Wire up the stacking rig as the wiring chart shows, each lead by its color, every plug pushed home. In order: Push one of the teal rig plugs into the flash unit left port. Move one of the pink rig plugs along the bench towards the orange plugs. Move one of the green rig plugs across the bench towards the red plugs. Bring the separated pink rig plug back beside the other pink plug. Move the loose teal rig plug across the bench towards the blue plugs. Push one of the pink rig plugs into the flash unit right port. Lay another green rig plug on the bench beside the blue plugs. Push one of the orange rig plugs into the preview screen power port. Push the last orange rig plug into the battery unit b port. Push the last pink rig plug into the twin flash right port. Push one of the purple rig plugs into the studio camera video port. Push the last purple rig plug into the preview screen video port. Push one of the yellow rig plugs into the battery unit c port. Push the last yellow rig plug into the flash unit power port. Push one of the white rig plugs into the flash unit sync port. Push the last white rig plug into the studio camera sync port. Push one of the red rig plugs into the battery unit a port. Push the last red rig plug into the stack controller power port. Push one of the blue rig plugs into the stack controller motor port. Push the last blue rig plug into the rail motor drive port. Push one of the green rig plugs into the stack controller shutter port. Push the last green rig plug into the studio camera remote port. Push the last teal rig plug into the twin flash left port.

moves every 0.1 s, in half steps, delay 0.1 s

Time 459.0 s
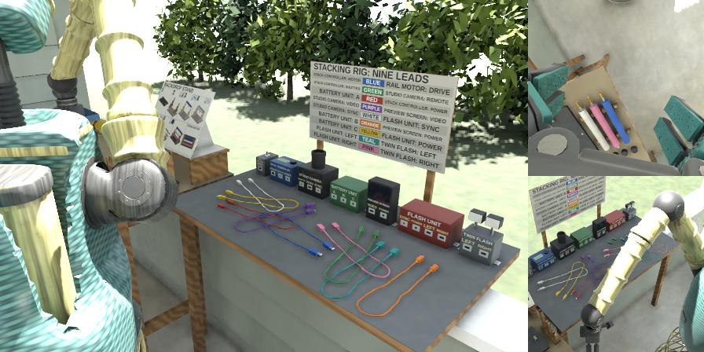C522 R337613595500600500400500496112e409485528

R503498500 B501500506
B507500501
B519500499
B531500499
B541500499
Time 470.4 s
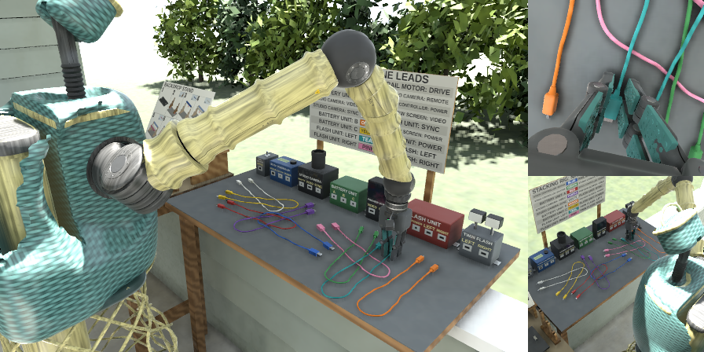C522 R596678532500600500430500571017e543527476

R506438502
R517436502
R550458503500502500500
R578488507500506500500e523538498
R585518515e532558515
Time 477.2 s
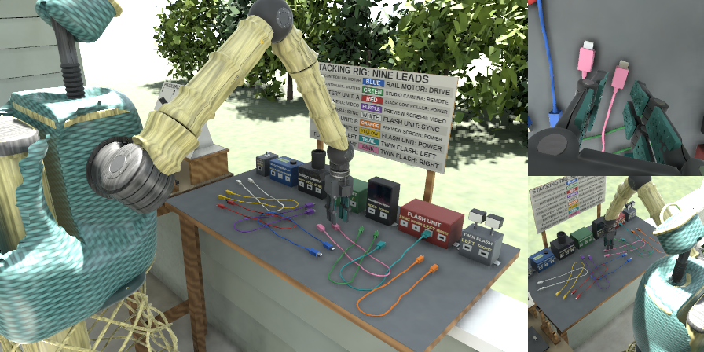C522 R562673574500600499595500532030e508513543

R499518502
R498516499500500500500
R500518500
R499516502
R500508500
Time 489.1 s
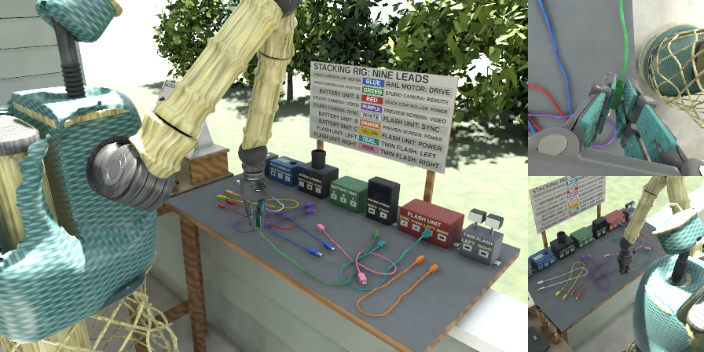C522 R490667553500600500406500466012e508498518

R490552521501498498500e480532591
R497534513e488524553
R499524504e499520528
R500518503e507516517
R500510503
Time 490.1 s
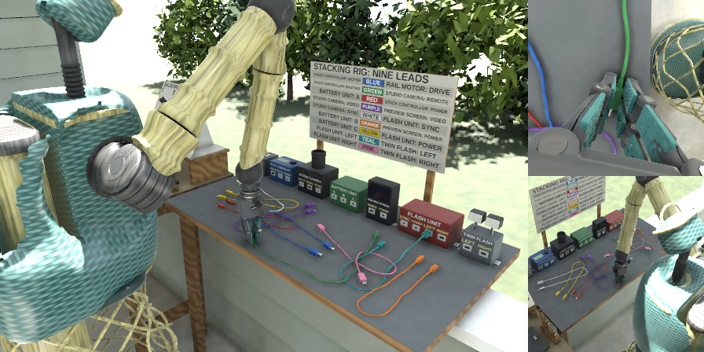C522 R488679557500600500406501465013e507505534

R500500500
hold
R500490500
R500470500
R501450498500500500513
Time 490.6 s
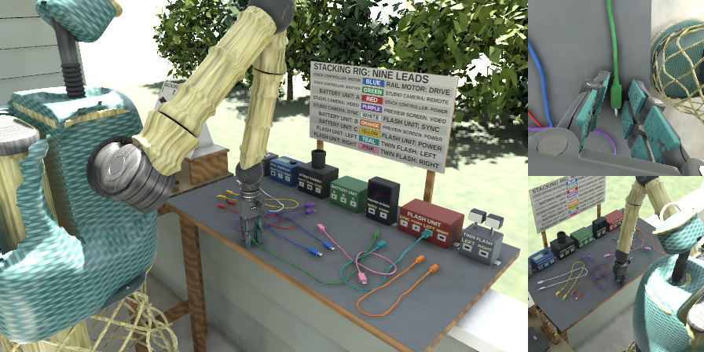C522 R488678557500600500406500465028e504502533

R503442497
R519450484499502502500
R546468466499504502500e555492391
R571482448500508500500e558502387
R590490435500510500500
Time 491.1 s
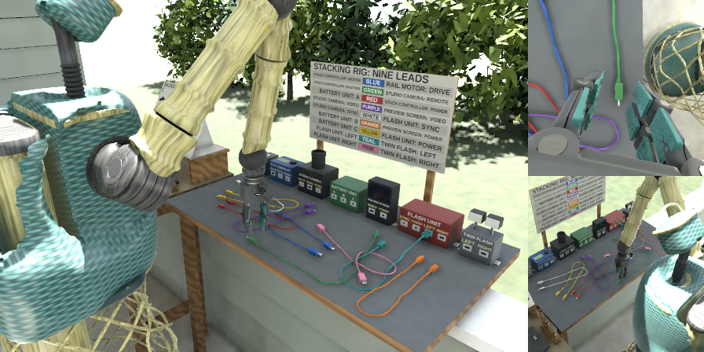C522 R495666552500600500406500467041e513496507

R604496426500512500500
R611502421500512500500e547520369
R611504421498512499500e542526369
R608502421498512499500e531528379
R609502423498512499500e523528385
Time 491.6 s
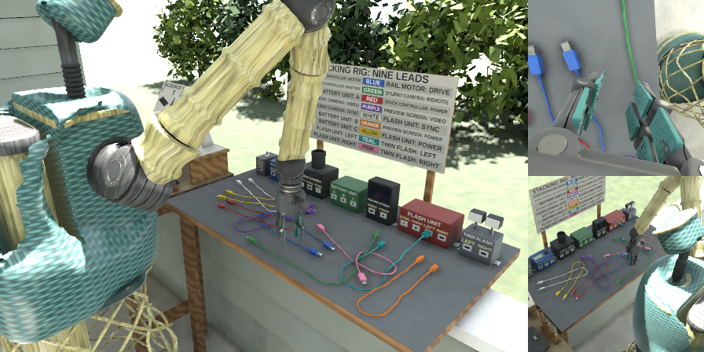C522 R524665532499600501402499478041e526503469

R609504423498512499500e516532392
R611506421497512497500e511534401
R609506423497512497500e508534409
R600506430500510497500e506532423
R588506438500510497500e504528440
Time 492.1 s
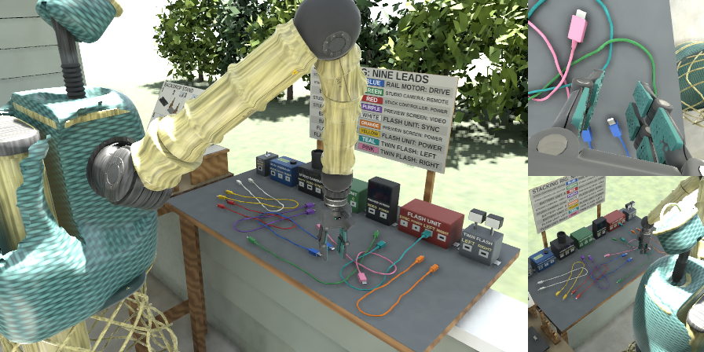C522 R553667510499600501401499489041e529514440

R569506451497508497500e504524461
R547508467
R530508481
hold
R503500500
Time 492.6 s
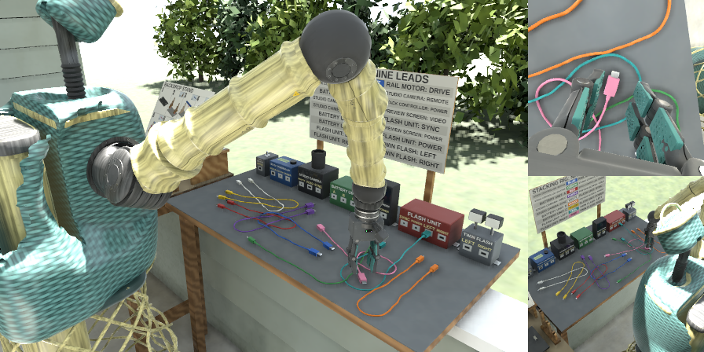C522 R567669500499600500400499493041e530519433

hold
hold
hold
R500514503500500500490
R500528503
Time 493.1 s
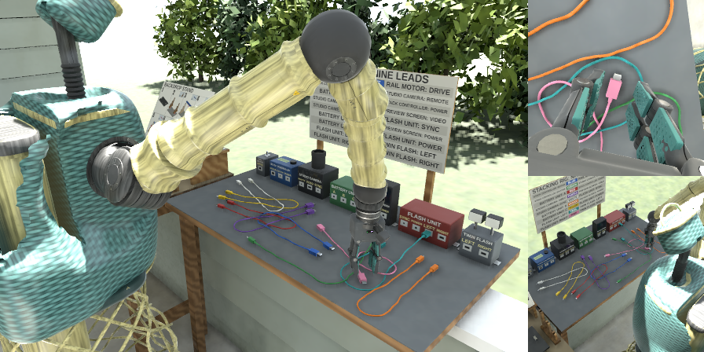C522 R568669500500600500400500493041e531519435

R500530503
R500524503
R499518502
R499516502
R500516500e509512502
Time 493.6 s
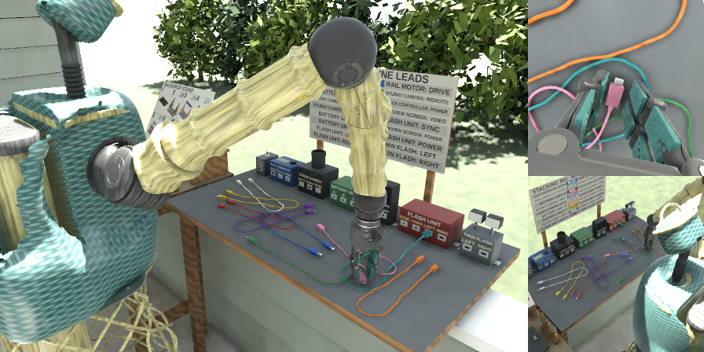C522 R568677501500600500400500493031e535522439

R500516500
hold
hold
R497498500
R497500500500498500470
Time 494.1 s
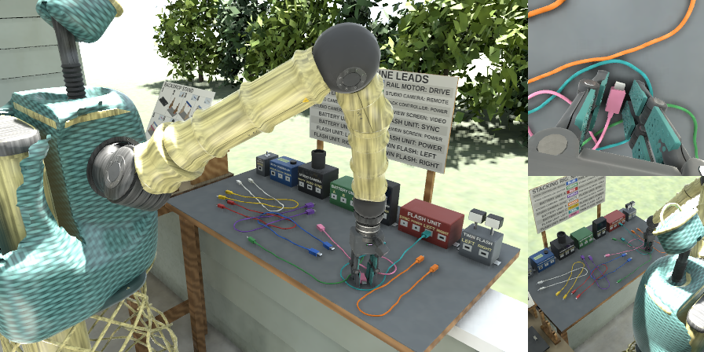C522 R568679501500600500400500493031e536523439

hold
hold
hold
hold
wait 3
R499478502500502500500
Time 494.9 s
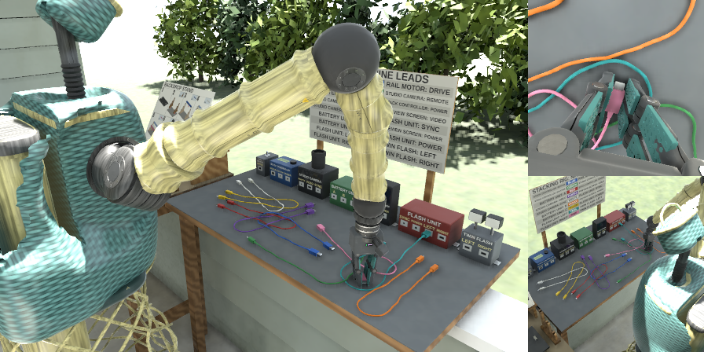C522 R568679501500600500400500492017e536524439

R496458505500506500500
R486442519500518500500e475460502
R476438537500534500500e472450526
R468452549498550499500e476446556
R463468555500562500500e480448578
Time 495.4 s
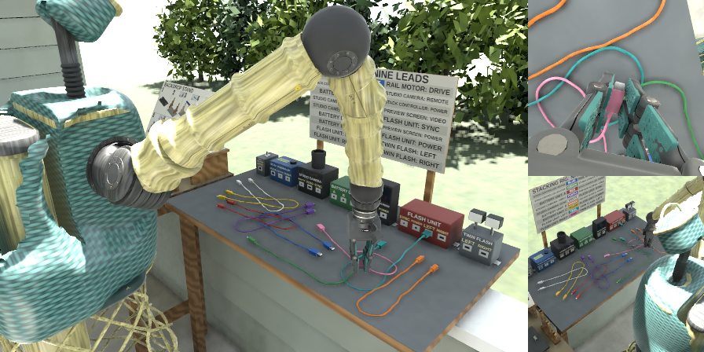C522 R564667506500600500401500511017e529512444

R460480558500568500500e481452595
R462484557500570500500e479456598
R463486555502570501500e474460597
R464486556502572501500e472464597
R467490559502572501500e473472596
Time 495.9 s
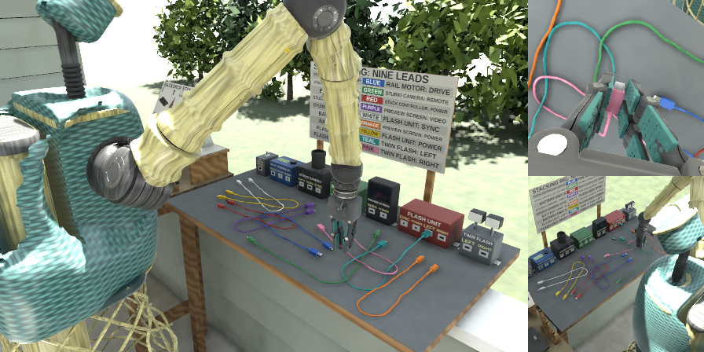C522 R554662522500600500428500570017e523500472

R475492563500570500500e471478594
R485492566500570500500e474486591
R492496570500570500500
R498498572503568500500
R500500574503566500500
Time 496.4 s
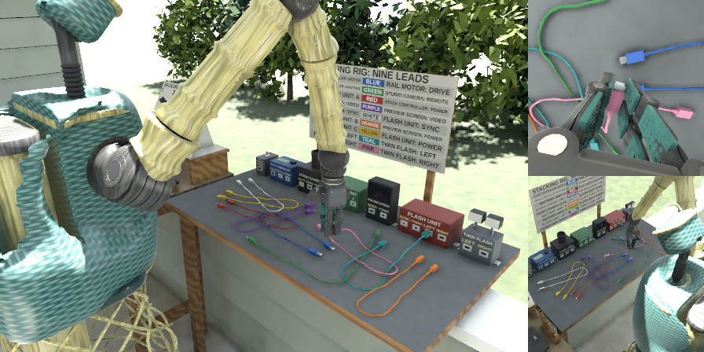C522 R549661540500600499487501599017e515496498

R504500572501568498500
R508504570500570500500
R513508567500568500500
R522512564501570498500e488522569
R527518560501570498500e493528566
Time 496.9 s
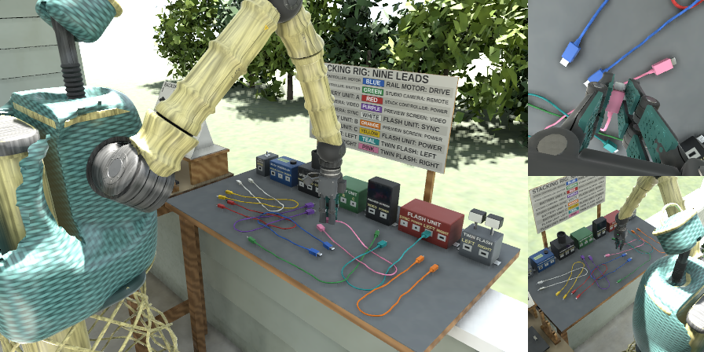C522 R552662559500600499551501586017e509500521

R531522556503568500500e492532567
R531530550501566498500e494540569
R527534545501558498500e497542561
R523542531501544498500e505544552
R517544517501530498500e512540535
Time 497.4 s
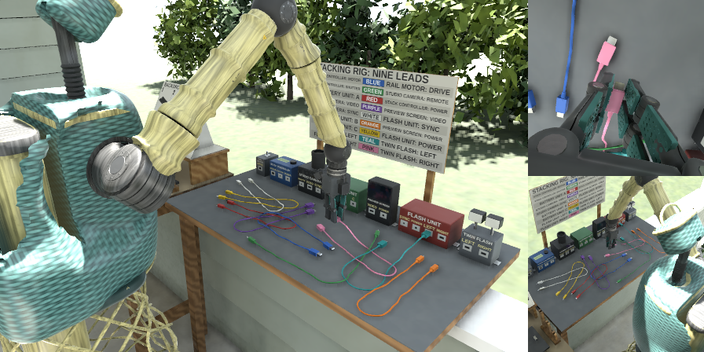C522 R559670573500600500591500542017e509511538

R509536508501516498500
R503526503500506500500
R500518500500502500500
R500516500
hold
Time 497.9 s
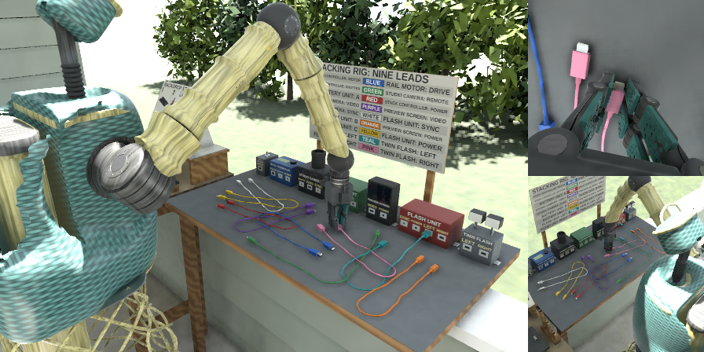C522 R561679574500600500595500531017e511517542

R500502500
hold
hold
R500498500500500500515
hold
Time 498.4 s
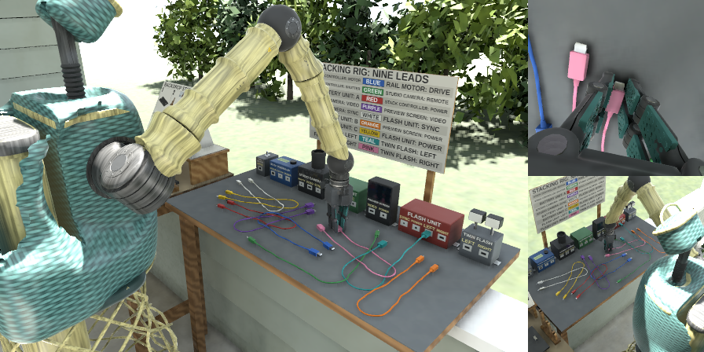C522 R561679574500600500595500531017e512517542

hold
hold
R500496500
R500480500
R500460500500500500508
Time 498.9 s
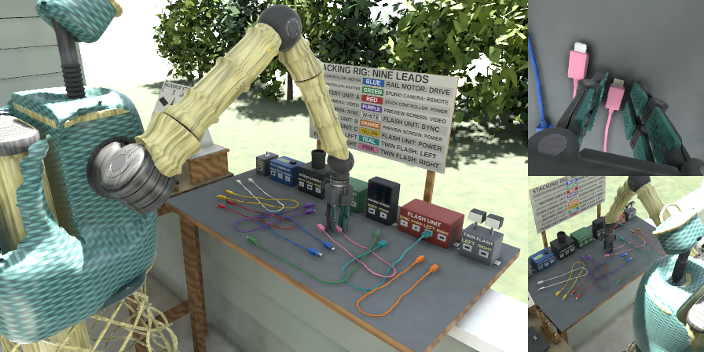C522 R561679574500600500595500531033e511516541

R498446499500498500500
R500444497500494500500
R512458492500478500500
R523476483500460500500
R534488473499440502500
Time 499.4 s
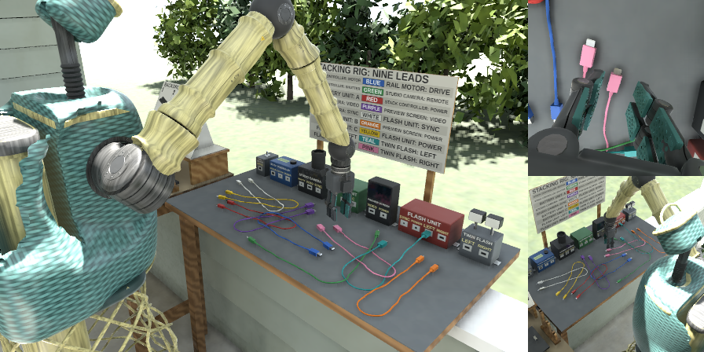C522 R563666573500600501590499543041e509508534

R542492470499426502500e553504430
R546496466500420500500e560510422
R547502464500418500500e558516421
R546504466500418500500e557520419
R546504466500418500500e554524420
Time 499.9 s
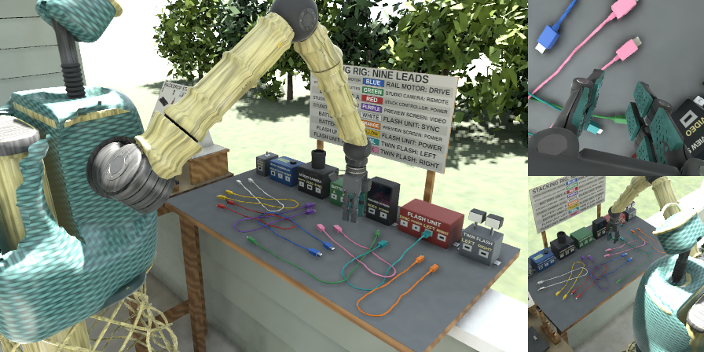C522 R575665564500600500539500592041e524511513

R546504466500416500500e551526420
R546504466500416500500e549532418
R546506466501420498500e545534420
R544508467501426498500e540536426
R539506470498436499500e534534437
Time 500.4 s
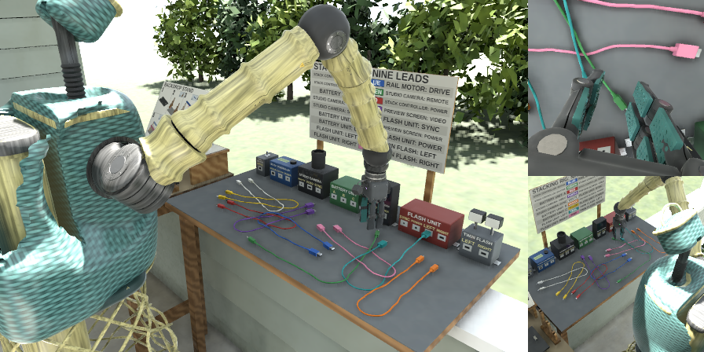C522 R588666555500600500464499593041e537520491

R531506477498446499500e525530450
R523508483500464500500e518524468
R516510487500482500500
R508506494500492500500
hold
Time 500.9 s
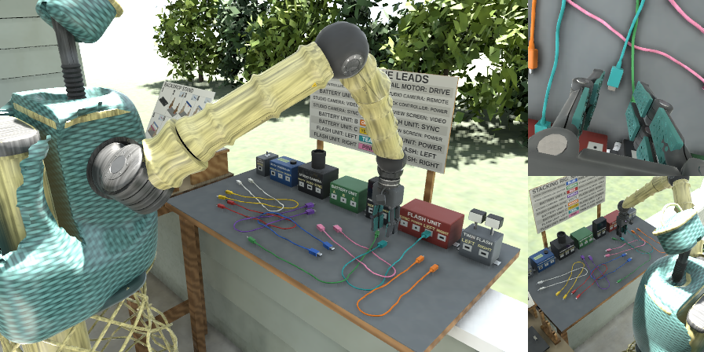C522 R595669549500600500433500574041e542526483

hold
hold
hold
hold
R499498502
R497498503
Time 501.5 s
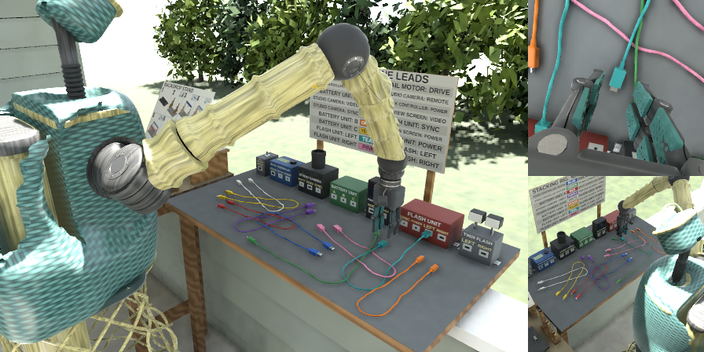C522 R595669549500600500432500574041e542526483

hold
hold
hold
R505514504501502498490
R510530506501504498500
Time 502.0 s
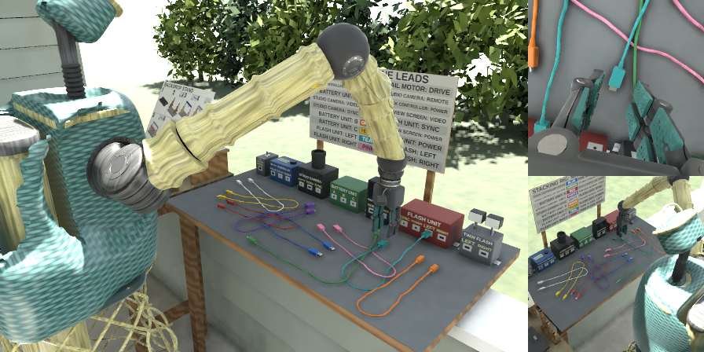C522 R595670550500600500433500574034e542526484

R509532505500504500500
R505526504
R500520503
R499516502
R499516502
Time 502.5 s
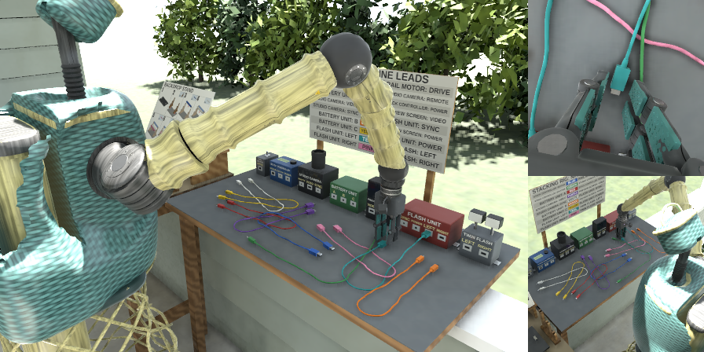C522 R597677551500600500434500575031e545531487

R500516500
hold
hold
R497498500500502500469
hold
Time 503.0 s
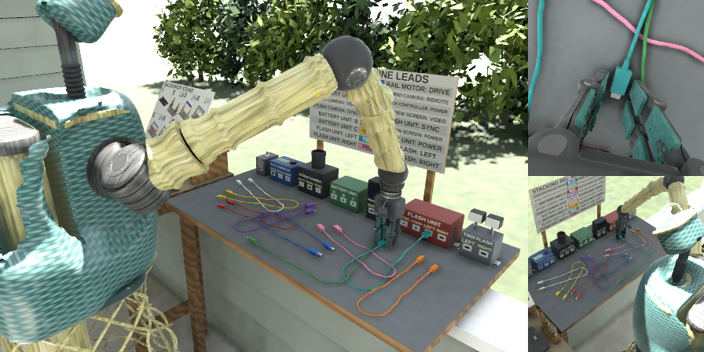C522 R597679551500600500435500576030e545533488

hold
R500500500
hold
hold
R497478500
R494452498500498500500e489472480
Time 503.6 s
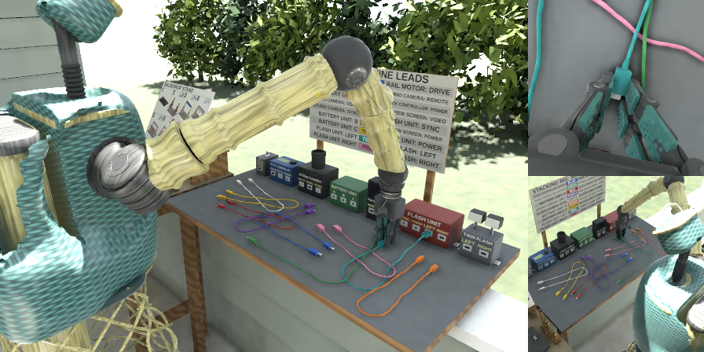C522 R597678550500600500435500576017e545531487

R484422491e478450465
R472402484500498500500e466434457
R456396478500492500500e457426449
R442402479497484500500e453428444
R425416483497470500500e456438444
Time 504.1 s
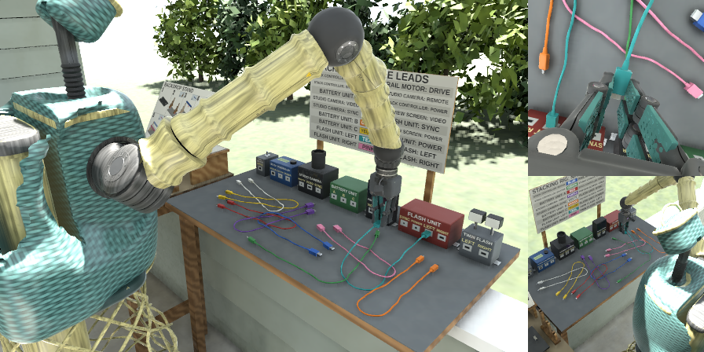C522 R588654546501600501430500571017e535514475

R412434485499456502500e459450446
R406450490499450502500e464460447
R402458492499446502500
R399468492497444503500
R396480495497444503500
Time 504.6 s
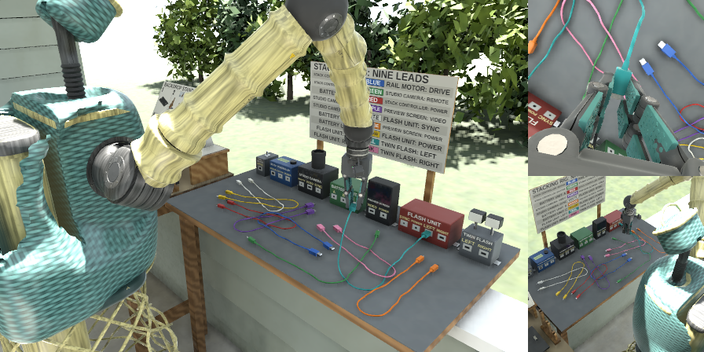C522 R563640543501600500405501532017e524502461

R396496498499444502500e486490470
R396510498499446502500
R396518498500446503500
R395526499500446503500
R400534503502448501500e507504517
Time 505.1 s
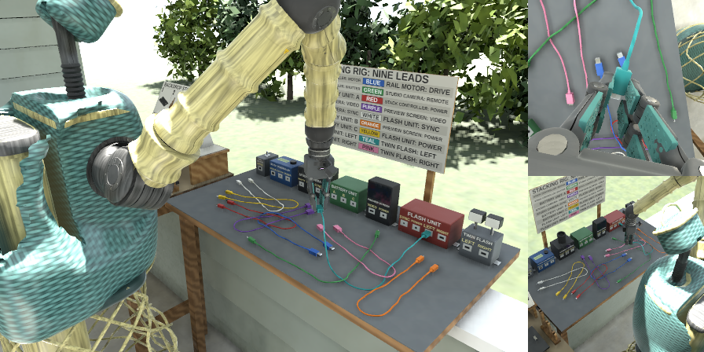C522 R534643542501600500402501481017e521500458

R403546506500448500500e514508536
R411560508499450502500
R420574513500454503500
R430584519502462501500
R441588523502470501500e516530628
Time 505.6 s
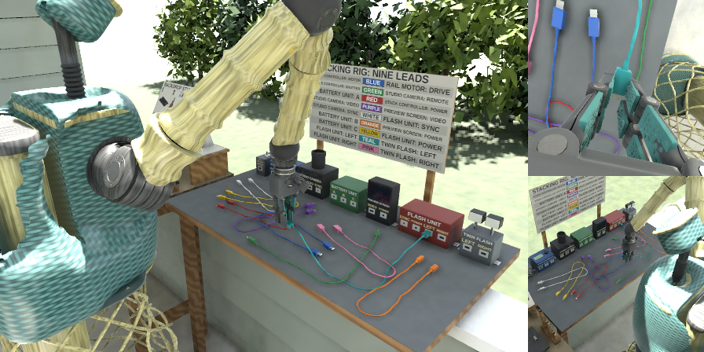C522 R511660545500600500420500440017e525503480

R462580528e517538615
R485568529500500500500e514540594
R497550521
R501532514503504500500
R502522507
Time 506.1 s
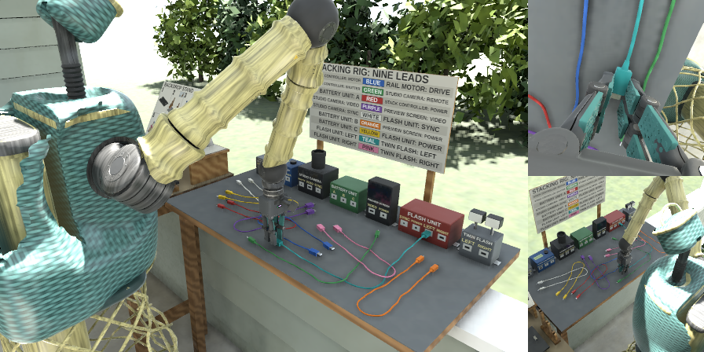C522 R506677551500600500423500436017e528511502

R502518504
hold
R502502501
hold
hold
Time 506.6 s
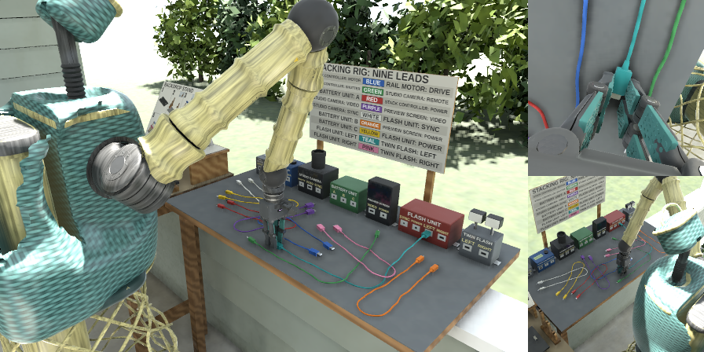C522 R507679552500600501423500437017e529513505

hold
hold
hold
R500500500
hold
hold
R500500500500500500515
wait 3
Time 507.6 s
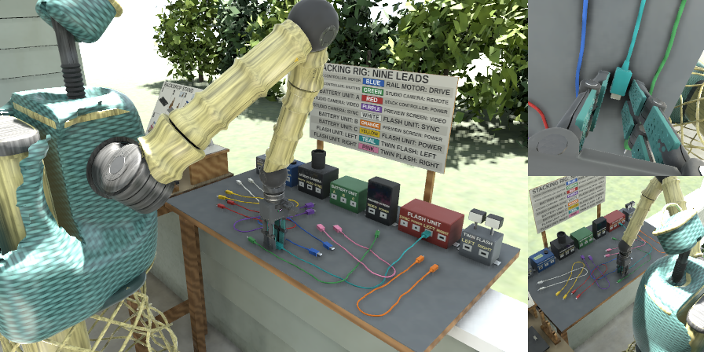C522 R507679552500600500423500437032e529513505

R500488500
R500470500
R500452500500500500508e491472455
R500442500e492472442
R516448509500504500500e496480444
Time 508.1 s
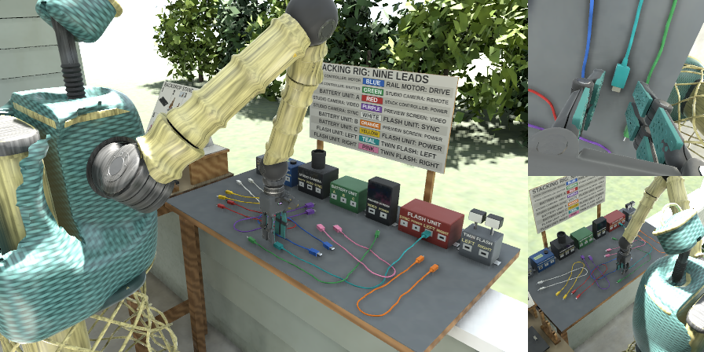C522 R507670552500600501423501437040e527507496

R541466523500510500500e508500454
R571484537499518502500e522520469
R596496548499524502500e531532482
R607504553500526500500e532540493
R607508553501526498500e530542505
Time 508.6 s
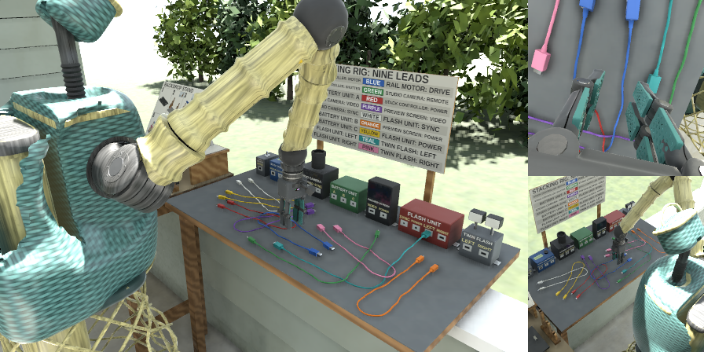C522 R527666562499600500413499451040e533513488

R598510548500524497500e526540512
R584510541500518497500
R562512532501514498500
R541512523501508498500
R522510511501504498500
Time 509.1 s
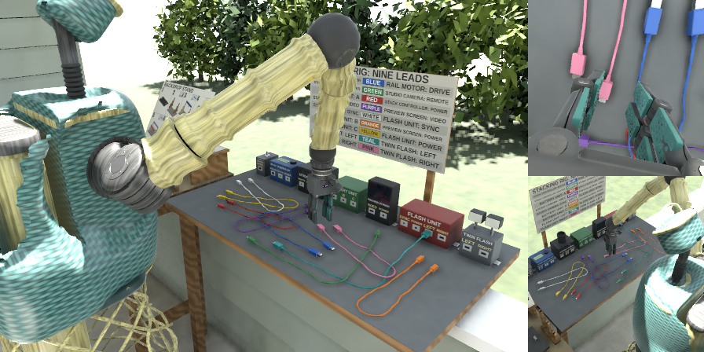C522 R548669572500600500406500466040e539522491

hold
R502500501
hold
R499500502
hold
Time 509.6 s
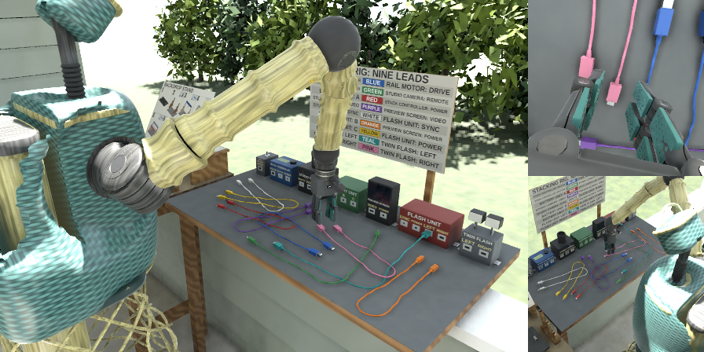C522 R549669572500600501406500466040e539523491

hold
R497500500
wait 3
R500514500500498500492
R500528500
R500532500
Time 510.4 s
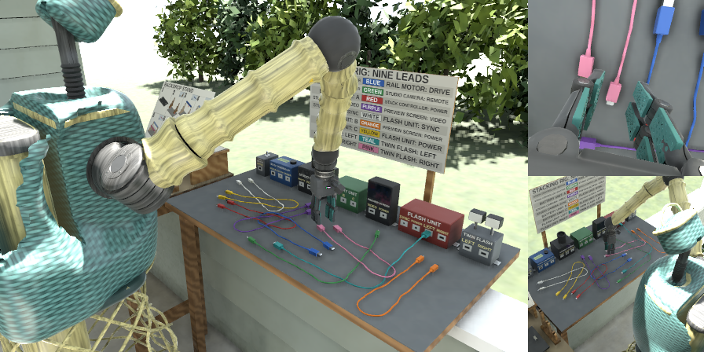C522 R549671572500600501406500465034e540524493

R500526500
R498518499500498500500e508514507
R498514499e506512505
R500516500e503510508
R500516500e502510510
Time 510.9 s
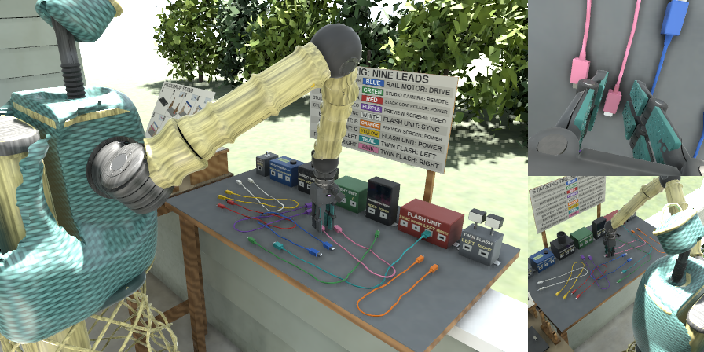C522 R549678572500600500406500465032e541527496

R499510502e502506507
Re500502503
hold
R498500499500500500468
hold
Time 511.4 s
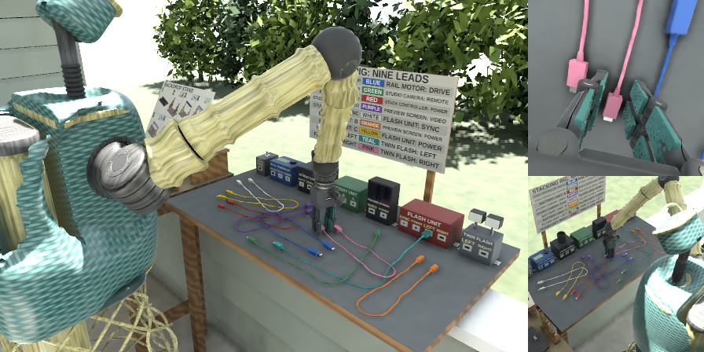C522 R549680572500600500406500465030e541528497

hold
hold
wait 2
R499478502
R499456502
R500432500e489468464
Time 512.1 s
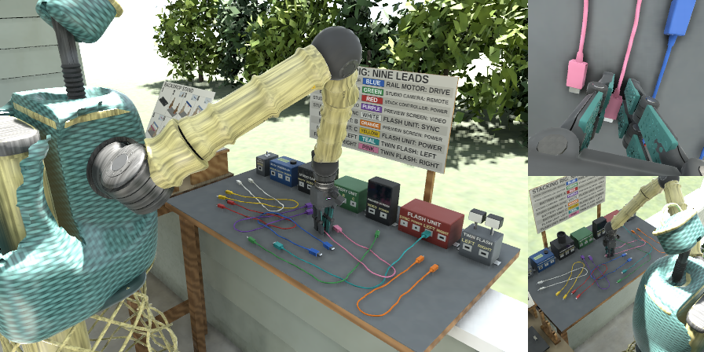C522 R549677572500600501406500465017e540526495

R503420497498502499500e487464454
R519424487498510499500
R538434475499518502500
R565438458499530502500
R584442446500540500500e492484430
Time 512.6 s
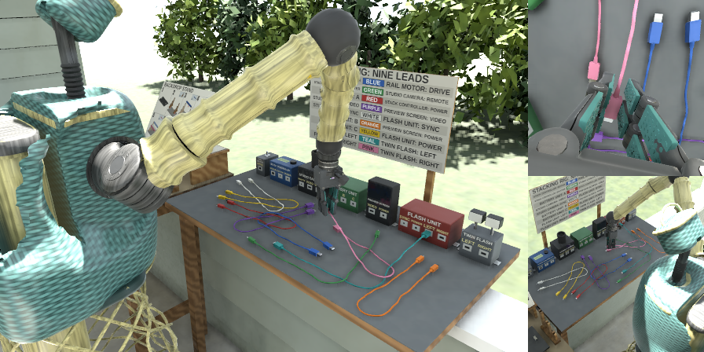C522 R555657568500600500403500474017e537517480

R593448438500546500500e496492431
R600458433498548499500e497496442
R603474433498550499500e500502457
R603492433498550499500e503510469
R604510432498550499500e511520478
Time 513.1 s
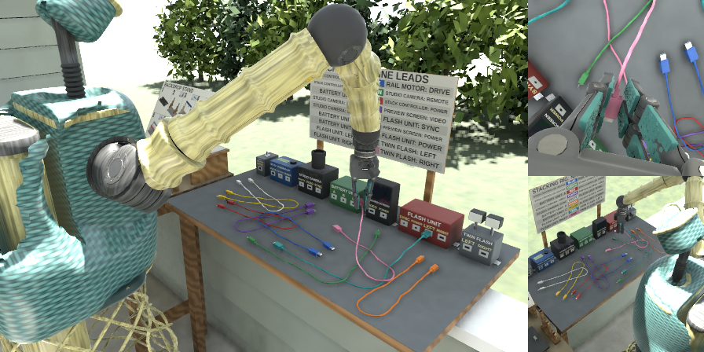C522 R581647551500600501402500519017e537518464

R603526433498550499500e518528489
R600542436498548499500e524538497
R598554439498546499500e529546504
R595562448500544497500e532552512
R590566457500540497500e534560519
